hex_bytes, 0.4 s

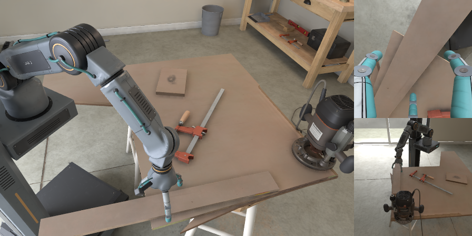R -23 755 438, 2 100 -7, -25 8 97, 141, tips 0 -78 147, 68 39 147, -68 39 146. Camera 1553, 2 67 74, 100 -3 0

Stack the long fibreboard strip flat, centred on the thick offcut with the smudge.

7FF80784980080080001B800800800800800800800800800
